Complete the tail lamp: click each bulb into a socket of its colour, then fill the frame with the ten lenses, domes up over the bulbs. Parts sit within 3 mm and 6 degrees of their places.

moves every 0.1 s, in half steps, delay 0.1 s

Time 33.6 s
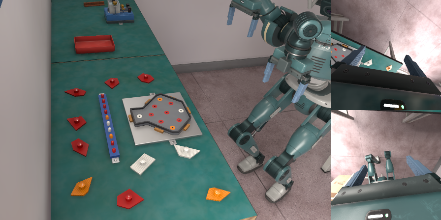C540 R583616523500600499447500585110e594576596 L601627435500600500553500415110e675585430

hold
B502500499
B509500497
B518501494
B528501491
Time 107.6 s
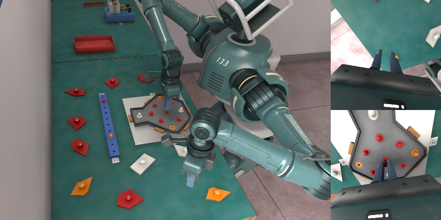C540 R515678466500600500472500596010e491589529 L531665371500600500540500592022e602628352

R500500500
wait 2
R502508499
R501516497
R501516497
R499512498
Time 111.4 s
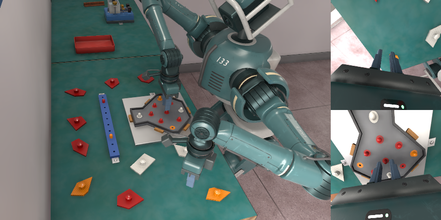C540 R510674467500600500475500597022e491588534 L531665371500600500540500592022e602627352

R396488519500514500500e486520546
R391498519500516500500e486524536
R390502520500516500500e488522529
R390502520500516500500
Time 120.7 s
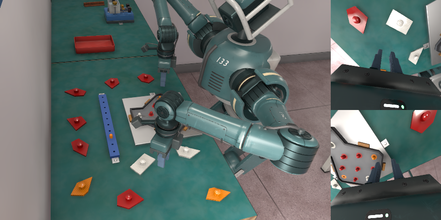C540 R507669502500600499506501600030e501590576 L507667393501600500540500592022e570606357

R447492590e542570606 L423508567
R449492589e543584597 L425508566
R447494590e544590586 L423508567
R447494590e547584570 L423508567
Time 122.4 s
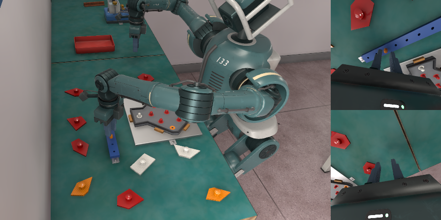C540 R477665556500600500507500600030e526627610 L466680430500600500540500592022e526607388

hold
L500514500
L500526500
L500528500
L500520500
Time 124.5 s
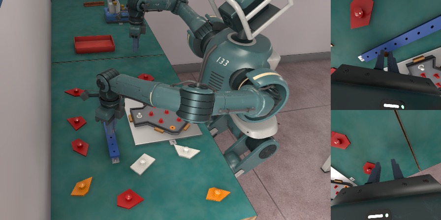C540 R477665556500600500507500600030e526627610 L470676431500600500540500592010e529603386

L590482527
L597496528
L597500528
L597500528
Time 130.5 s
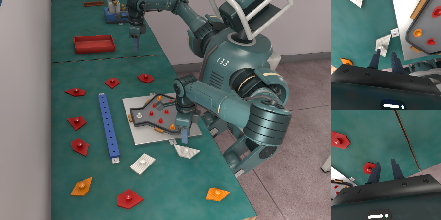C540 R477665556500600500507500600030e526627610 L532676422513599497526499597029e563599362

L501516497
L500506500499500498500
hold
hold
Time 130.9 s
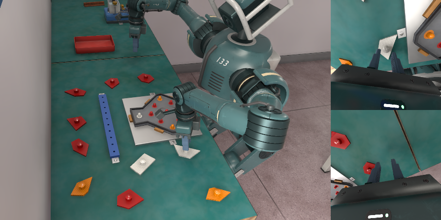C540 R477665556500600500507500600030e526627610 L533680420516599496524500597029e562601362

hold
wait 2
L500516500
L502532499
L502534499e488528492
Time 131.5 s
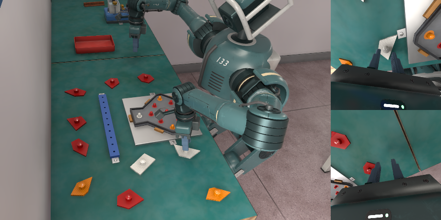C540 R477665556500600500507500600030e526627610 L533682420516599496524500597029e561601362

L500522500e492528490
L500512500
hold
hold
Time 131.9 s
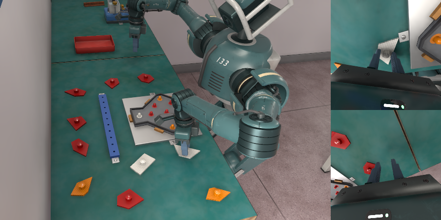C540 R477665556500600500507500600030e526627610 L533687420516599496524500597029e559606361

L500498500501500502470
hold
hold
hold
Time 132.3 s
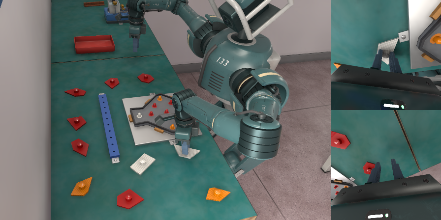C540 R477665556500600500507500600030e526627610 L533687420515599496524500597019e560606361

hold
hold
L500478500
L500454504500502500500
L499438524500520500500
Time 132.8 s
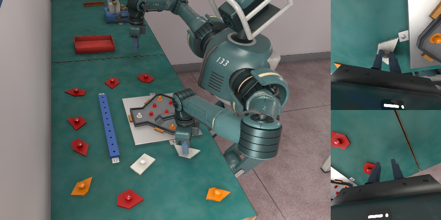C540 R477665556500600500507500600030e526627610 L533684420515599496524500597018e561604361

L497436548499540498500
L495454575499552498500
L493478597500556500500e409454581
L492494606500556500500e402464595
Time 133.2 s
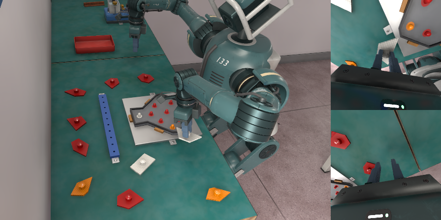C540 R477665556500600500507500600030e526627610 L533672432513599491552500586018e548595372

L494500610502558499500e407476601
L494502610502558499500
L493502608502556499500
L493506597503550501500
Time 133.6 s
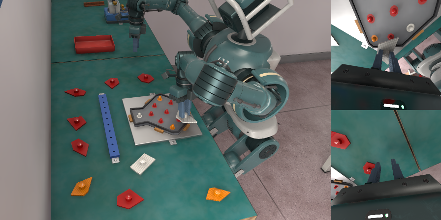C540 R477665556500600500507500600030e526627610 L532672456509599486583500556018e530591396

L494512582503544501500
L495516553503530501500
L496516529502518499500
L498512512500510500500
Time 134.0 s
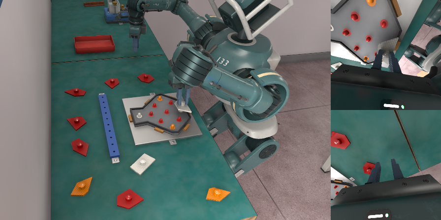C540 R477665556500600500507500600030e526627610 L531675471505599485595500531018e523594409

hold
hold
hold
hold
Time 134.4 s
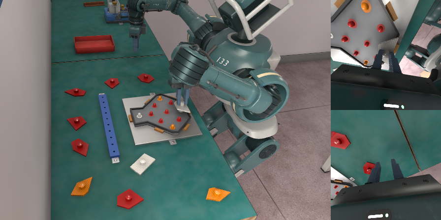C540 R477665556500600500507500600030e526627610 L531676471504599485596500528018e522594410

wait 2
L499510498
L499518496501498497500
L499520498
L500516500
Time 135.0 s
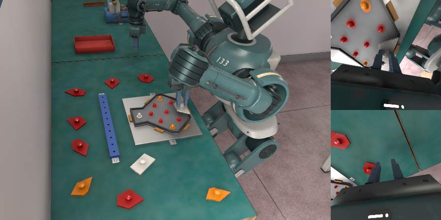C540 R477665556500600500507500600030e526627610 L530678471505599486596499529018e521596409

L500514500
L500510500
L500506500
hold
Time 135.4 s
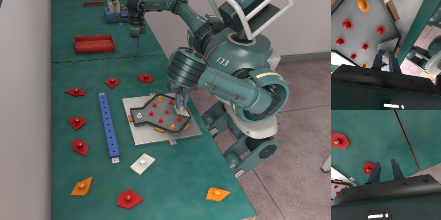C540 R477665556500600500507500600030e526627610 L531681471505599486596499529018e521597410

hold
hold
L500502500
L502504499
L503504501
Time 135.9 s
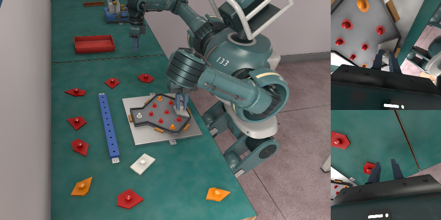C540 R477665556500600500507500600030e526627610 L531681471505599486596499529018e520597410

L503504501500500500510
L500502500
hold
hold
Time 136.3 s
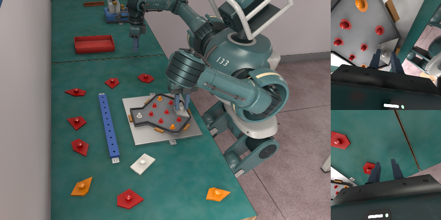C540 R477665556500600500507500600030e526627610 L531682471506599486596499529028e520597410

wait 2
L500478500
L500456494500502500500
L495454459503506501500e532478444
L490466420503512501500e546488404
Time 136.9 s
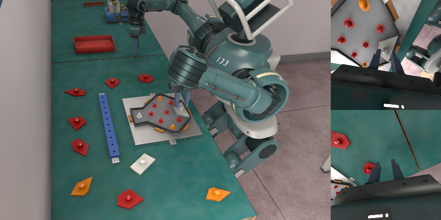C540 R477665556500600500507500600030e526627610 L531676470505599486596499528028e524594405

L487482396504514500500e559508382
L487494389504516500500e568522379
L487498389503516501500
L487500389503516501500
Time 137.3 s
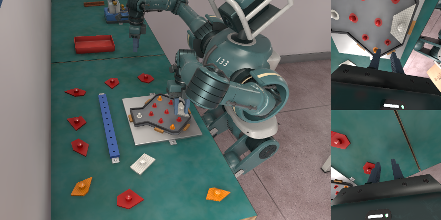C540 R477665556500600500507500600030e526627610 L528672448503599489598499517028e538598379

L490502388502516499500
L497500387504516499500
L511500391504516500500e622546426
L527502393503516501500
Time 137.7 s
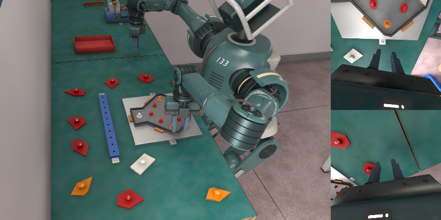C540 R477665556500600500507500600030e526627610 L526672424501600492600499506028e562608359

L546500398503516501500
L559500404504516499500
L565500408502516499500
L567500409502516499500
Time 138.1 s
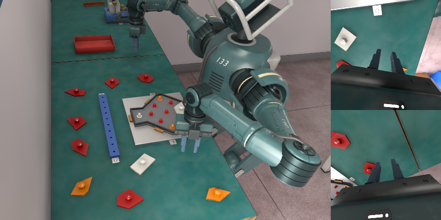C540 R477665556500600500507500600030e526627610 L536672402500600496600500494028e593624351

L568502411504516499500
L567508413504516499500
L559524427504514499500
L546536441501512497500
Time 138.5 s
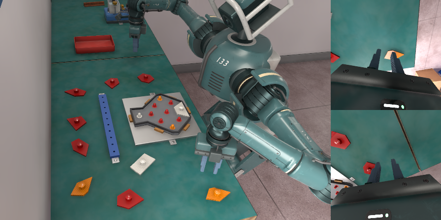C540 R477665556500600500507500600030e526627610 L550674384499600499598501482028e620641359

L525536464499508498500
L511530485499506498500
L503516497
hold
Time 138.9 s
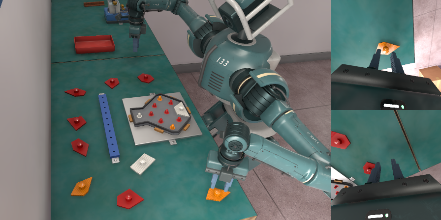C540 R477665556500600500507500600030e526627610 L555681377500600500597500476028e626644362

hold
hold
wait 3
L498516501
L498530501
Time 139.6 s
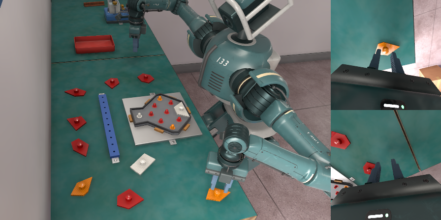C540 R477665556500600500507500600030e526627610 L555681377500600500597500476028e626644362

L498530501
L500520500
L500510500
L500504500
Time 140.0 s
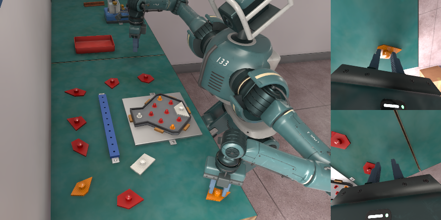C540 R477665556500600500507500600030e526627610 L555687378500600500597499476028e627643363

hold
L500500500500500500472
hold
hold
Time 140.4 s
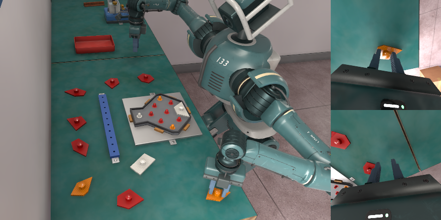C540 R477665556500600500507500600030e526627610 L555687378500600500597500476021e627643363

hold
hold
hold
L500478500
L498456501500496500500
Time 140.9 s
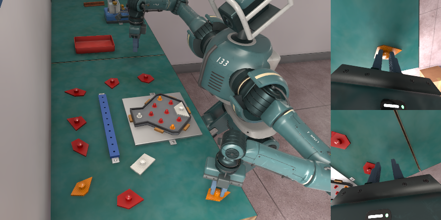C540 R477665556500600500507500600030e526627610 L555687378500600500597500476018e627643363

L493444509500474500500
L484446519500450500500
L472460533500436500500
L462474545500430500500
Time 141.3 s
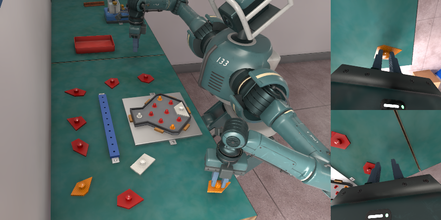C540 R477665556500600500507500600030e526627610 L552675380500600499600500501018e620639358

L456486552501426502500
L454494552501426502500
L452498553501426502500
L453500555501426502500
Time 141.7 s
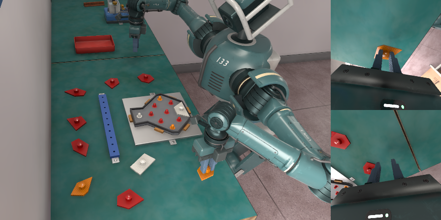C540 R477665556500600500507500600030e526627610 L543672392500600499586500552018e604630353

L455500554501426502500e417456492
L459500555501426502500
L461498558501424502500
L464500561503426501500
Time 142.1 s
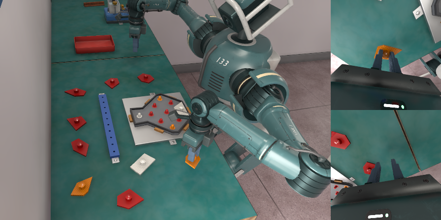C540 R477665556500600500507500600030e526627610 L535672402500600499552500585018e590623351

L468500562503426501500
L472500565500426500500
L477498567500426500500e418462526
L481500567501426502500e424460532
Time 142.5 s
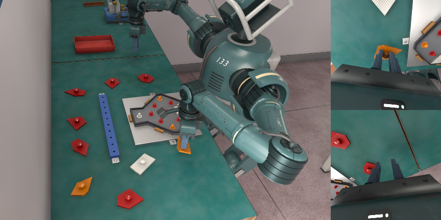C540 R477665556500600500507500600030e526627610 L527672417501600500494500600018e567613356

L484500569501426502500e427462537
L485500570501424502500e427462544
L485500570503424501500e431466549
L486504568503426501500e436468551
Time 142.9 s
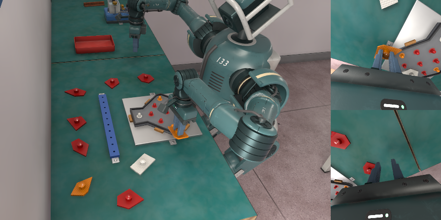C540 R477665556500600500507500600030e526627610 L524673433500600500442500582018e551605365

L489508558500434500500
L491512549500444500500
L493514531503460501500
L497514514503476501500
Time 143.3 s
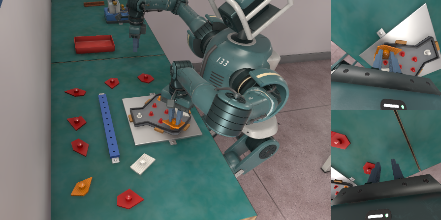C540 R477665556500600500507500600030e526627610 L522675444500600500412500548018e541601374

L500510504500488500500
hold
hold
hold
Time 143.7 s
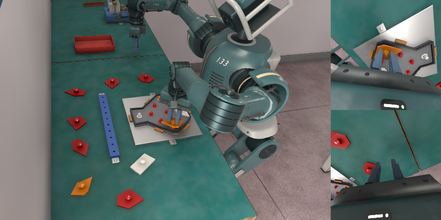C540 R477665556500600500507500600030e526627610 L522676445500600500409500541018e540601375

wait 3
L498508501502500499500
L498516501504500499500
L498518501
L499516503
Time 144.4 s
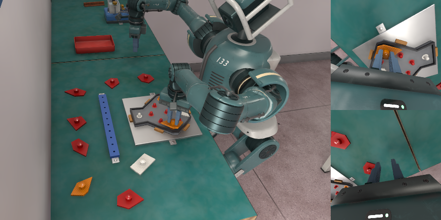C540 R477665556500600500507500600030e526627610 L521678446501600502409500541018e540603374

L501514502
L500510500
L500506500
hold
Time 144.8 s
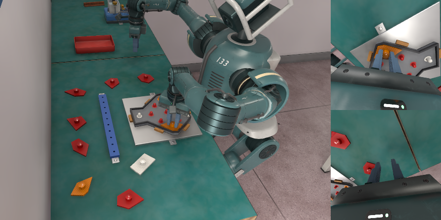C540 R477665556500600500507500600030e526627610 L521681446501600502409500541018e539604375

hold
hold
L499502498
L501504497
L501504497
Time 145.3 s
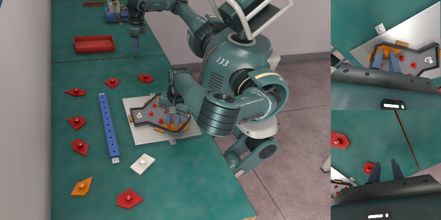C540 R477665556500600500507500600030e526627610 L521682445501600502409500541018e539605375

L500504500500500500510
L500502500
hold
hold
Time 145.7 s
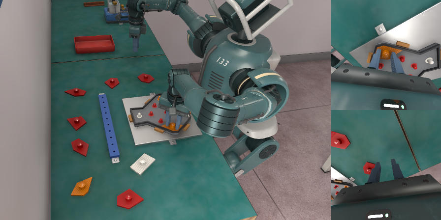C540 R477665556500600500507500600030e526627610 L522682445501600502409500541028e539605374

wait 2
L500478500
L496458495
L482454471
L467462442
